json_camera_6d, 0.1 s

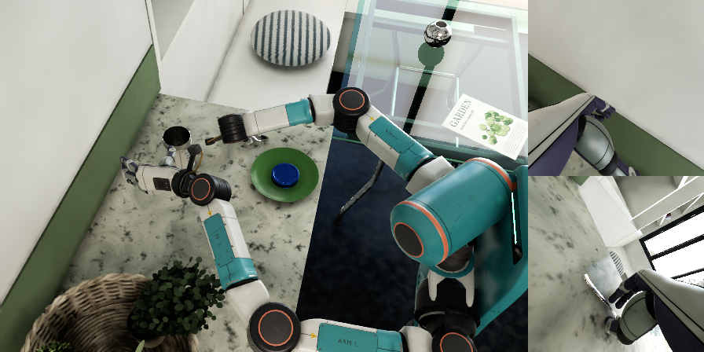R -44 -124 1594, 31 47 83, -6 -86 51, 21, tips 14 30 122, 24 66 123, 6 66 123, -8 31 78, -18 33 70. L -280 -48 1236, -33 -50 80, 94 -26 22, 93, tips 15 10 122, 22 -103 119, 5 -104 123, -12 -106 120, -28 -101 98. Camera 1210, 3 -61 -80
{"right": {"position": [-0.044, -0.124, 1.594], "rotation": [-0.949, 0.205, 0.238, -0.059, -0.860, 0.506], "gripper": 0.021, "thumb": [0.014, 0.030, 0.122], "index": [0.024, 0.066, 0.123], "middle": [0.006, 0.066, 0.123], "ring": [-0.008, 0.031, 0.078], "little": [-0.018, 0.033, 0.070]}, "left": {"position": [-0.280, -0.048, 1.236], "rotation": [-0.094, -0.824, -0.558, 0.939, -0.259, 0.225], "gripper": 0.093, "thumb": [0.015, 0.010, 0.122], "index": [0.022, -0.103, 0.119], "middle": [0.005, -0.104, 0.123], "ring": [-0.012, -0.106, 0.120], "little": [-0.028, -0.101, 0.098]}}

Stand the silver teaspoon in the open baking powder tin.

{"right": {"position": [-0.043, -0.124, 1.596], "rotation": [-0.949, 0.205, 0.238, -0.059, -0.861, 0.506], "gripper": 0.017, "thumb": [0.015, 0.033, 0.122], "index": [0.024, 0.065, 0.123], "middle": [0.006, 0.062, 0.123], "ring": [-0.009, 0.031, 0.078], "little": [-0.018, 0.033, 0.071]}, "left": {"position": [-0.279, -0.048, 1.236], "rotation": [-0.093, -0.825, -0.558, 0.940, -0.258, 0.224], "gripper": 0.093, "thumb": [0.015, 0.010, 0.122], "index": [0.022, -0.103, 0.119], "middle": [0.005, -0.105, 0.123], "ring": [-0.012, -0.105, 0.120], "little": [-0.028, -0.102, 0.098]}}
